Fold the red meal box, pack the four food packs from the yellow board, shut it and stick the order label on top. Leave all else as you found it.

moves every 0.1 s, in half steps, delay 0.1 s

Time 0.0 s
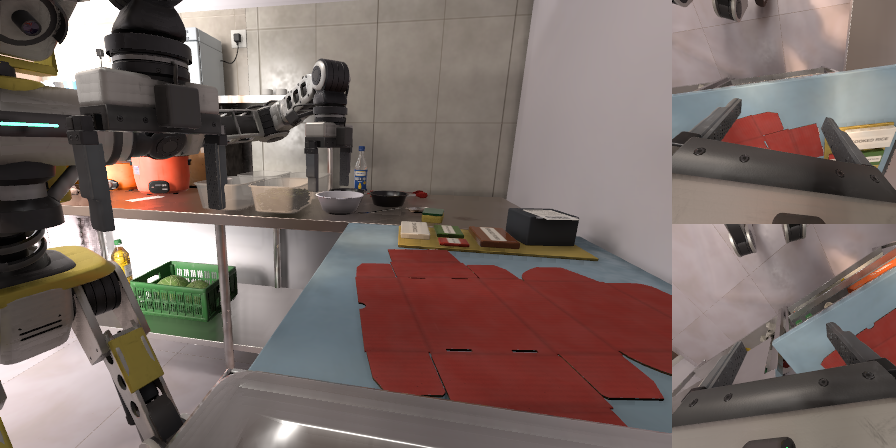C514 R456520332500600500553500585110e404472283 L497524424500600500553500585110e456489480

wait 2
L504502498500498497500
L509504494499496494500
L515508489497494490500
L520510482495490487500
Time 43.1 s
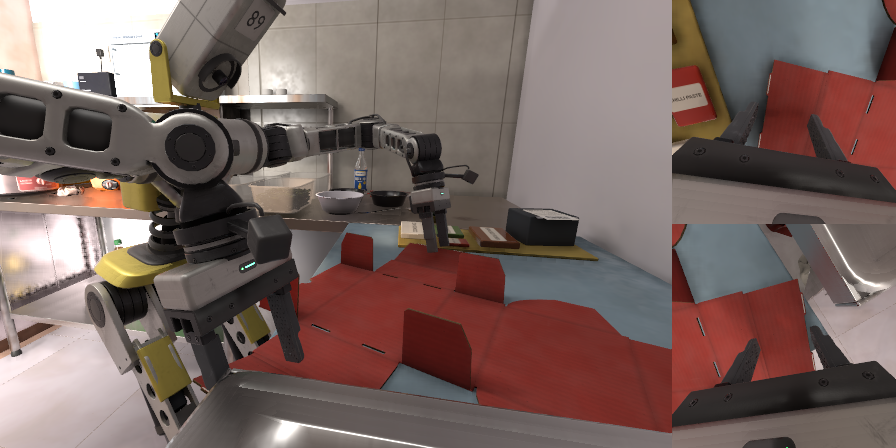C514 R484557315526596492445508417066e400491304 L557557420517596478442492419066e526494500

R507504505506496495500 L488504489495502504500
R512468518506498495500 L484468481492502504500
R516454526e509478504 L485454477
R520460531e518474506 L479458470499500502497
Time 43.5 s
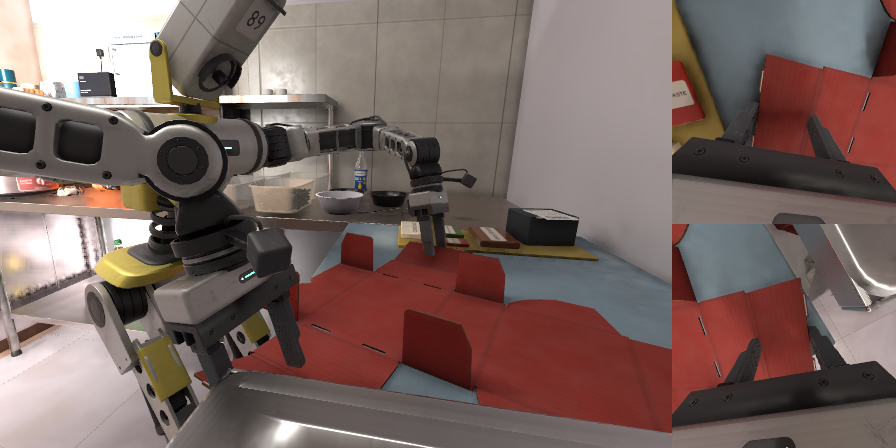C514 R485555316529596496446513417065e400490305 L554555417514596474441487420067e526493499

R523468536 L476466465
R523472533 L476470465499502502500
R515484523 L485482477
hold
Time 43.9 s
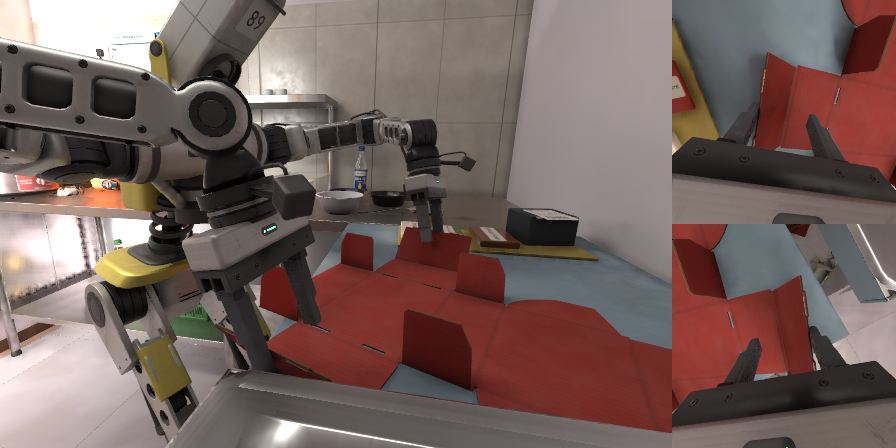C514 R490548323529596496447513416064e405486306 L550548411514596475441487420064e528490495

R502500504
hold
hold
hold
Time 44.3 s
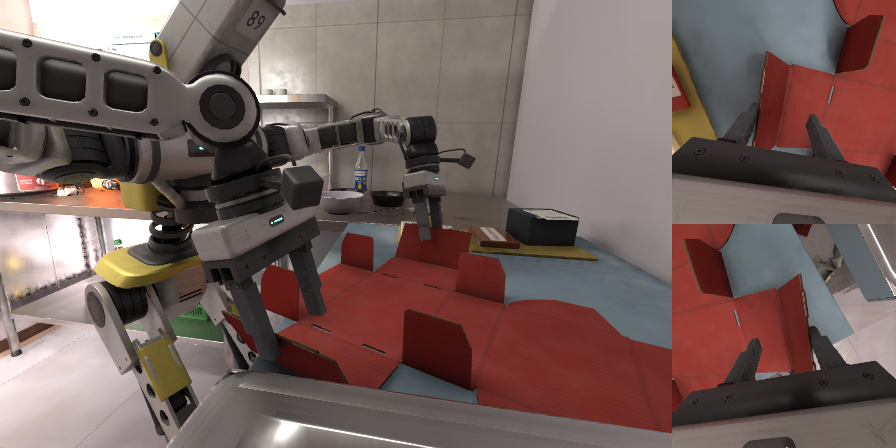C514 R490548323529596497447513416064e405486306 L550547410514596474441487420064e528490495

R500506497500500500481 L500506500499500502480
R499510494500500500460 L503512502499500502460
R501508496502500501460 L503510502500500500460
R501502498502500501475 L502504501500500500474
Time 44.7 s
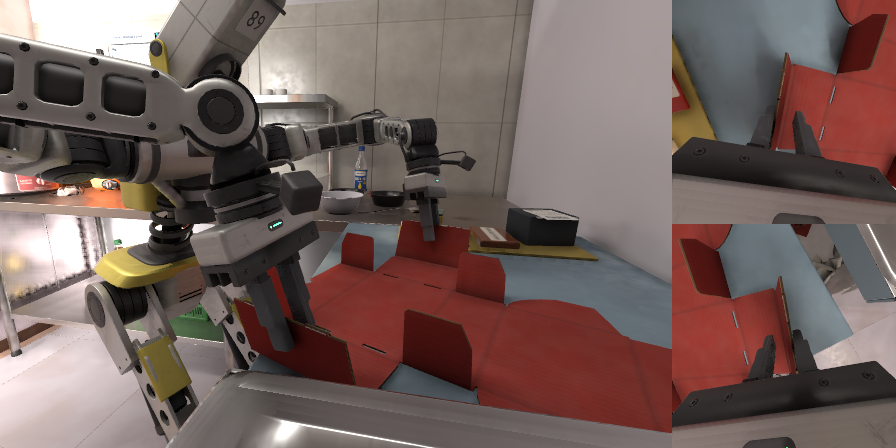C514 R490549322529596497447513416004e405487306 L550549411513596474441487420016e528491495

hold
R498498499 L502498501
R500482500495500504500 L500482497505500496500
R504462508488500506500 L494462491510500493500e501468474
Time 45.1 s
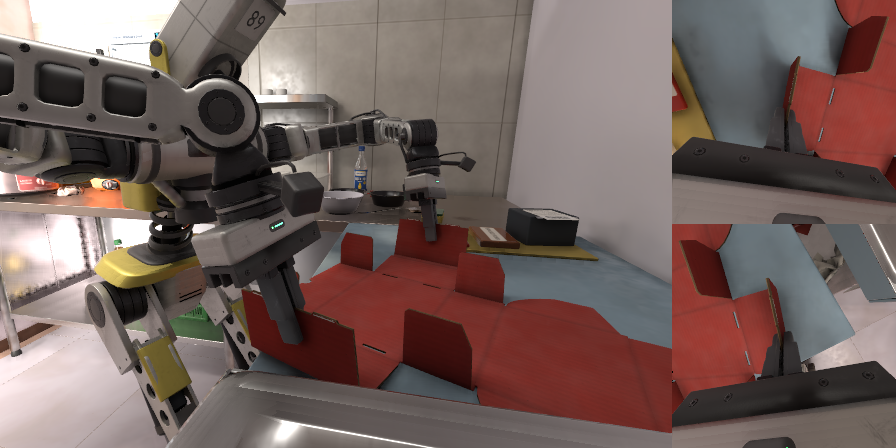C514 R490547323529596497446513417002e406486306 L550547410514596475443487419002e528490495

R515444520483502510500 L486442478515498489500
R524434535485504511500 L476434465518498488500
R534436549485504511500 L468438452517496490500
R539448555485504511500e577448547 L462448443515496489500
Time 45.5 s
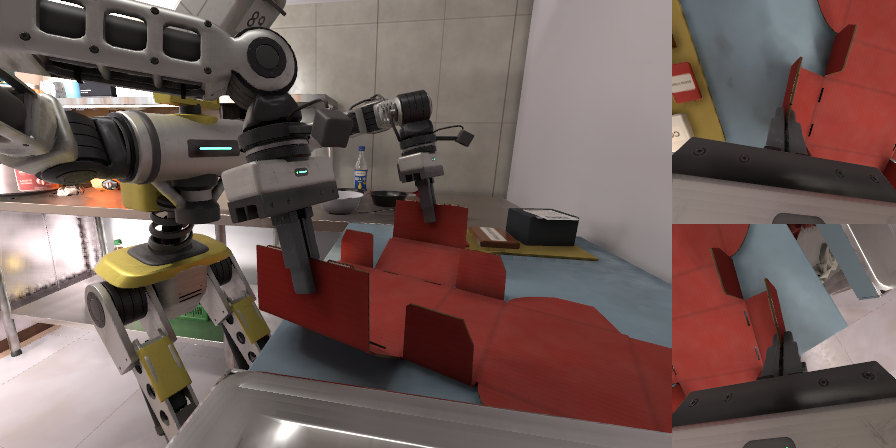C514 R495534330520597484443498418002e417477312 L545534403522597488444502417002e528480482

R540464558486506510500 L460462442513496489500
R534478552488506506540 L464476450511496491540
R519488528495506504540 L481488472505496496540
R503492502500502500540 L498494496498498499540
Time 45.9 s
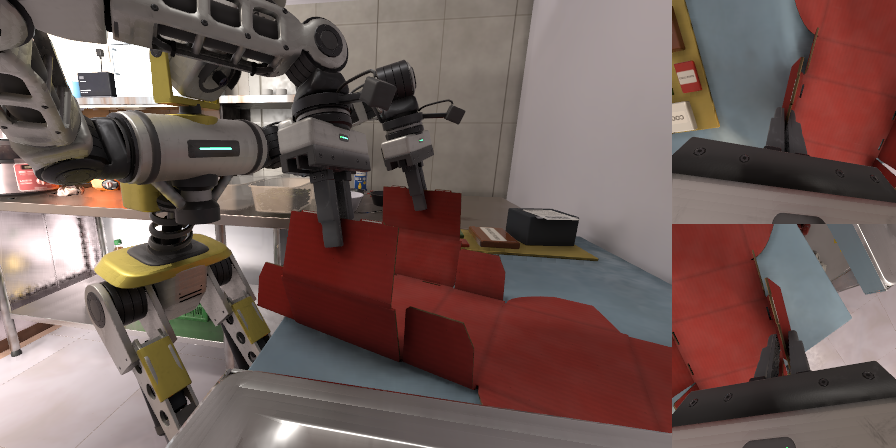C514 R502529340514596475441487420042e430470321 L538529393528596497447513416032e527474467

R489490485505500496540 L511490515495500504540
R481482474506498495531 L519482526494502505540
R483466476505498496500 L517466524493502503514
R488456482505498496500 L513456519495502504500
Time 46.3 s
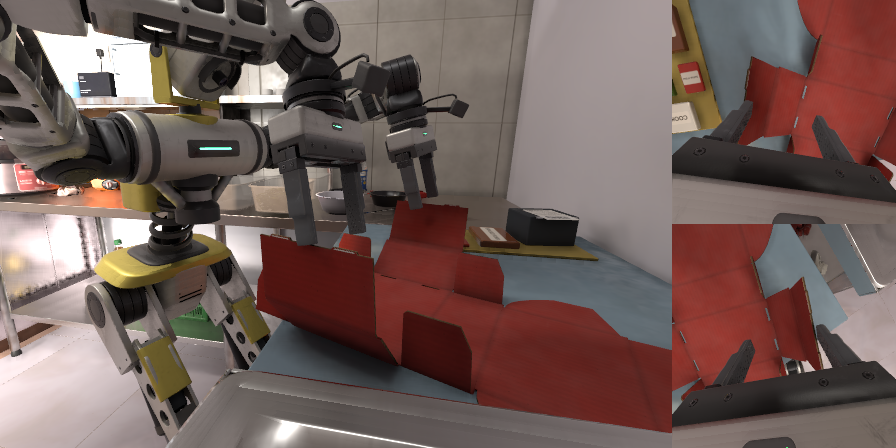C514 R499524335517596478442492419085e424470317 L541524398526596492446508416085e527474474

R493470490 L506470512
L502490504500500500500
R501500498
hold
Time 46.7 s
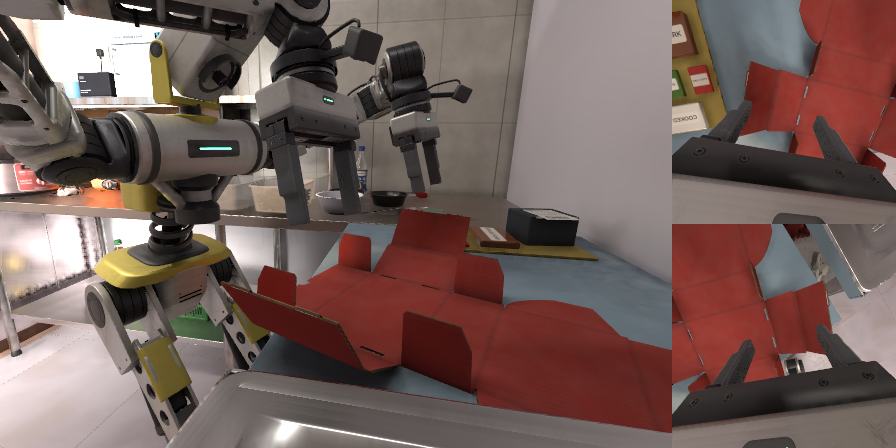C514 R498520334518596480442494419085e422469317 L542520399525596491445507417085e526473476

R507502497500500500480 L496504492500500500508
R545516485501500498500 L480520456498502503500
R587530471504500498479 L463538417497502505509e501500430
R604538464505498496500 L459550399495502507500
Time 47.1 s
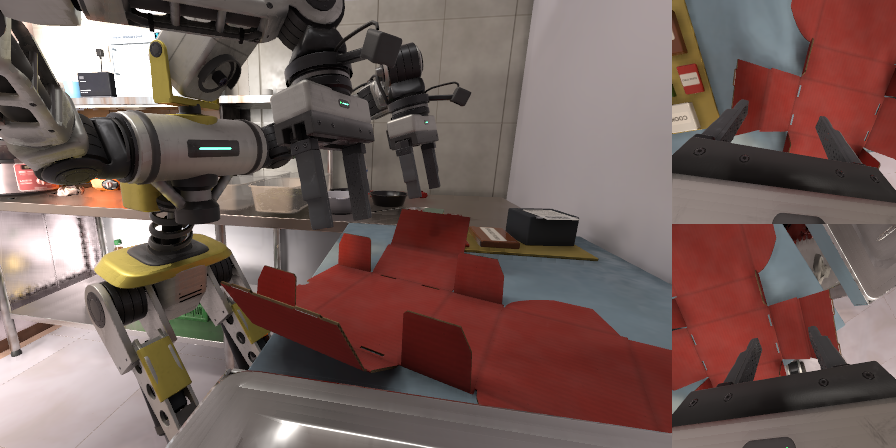C514 R508523331518597481442495419046e429472319 L538524390523597490444505417102e527473467

R606538465503498495482 L459554402494502505505
R605542467502498494500 L472570416497500505500
R595550470502498494500 L486586434498500506503
R562564478 L497590453501500506500
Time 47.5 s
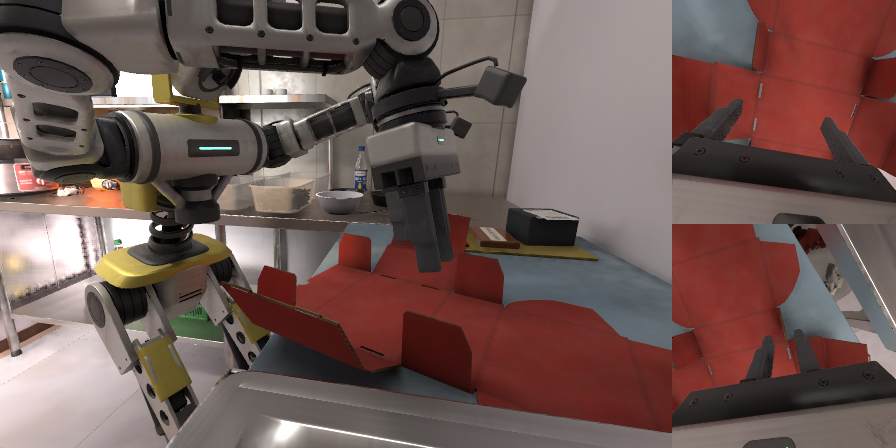C514 R530533324521596484443499418028e446482326 L532540371519598488444500417110e526480450

R529568491500500497500 L504578471
R510544497500500497500 L505546486
R503514500500500497497
L500500500
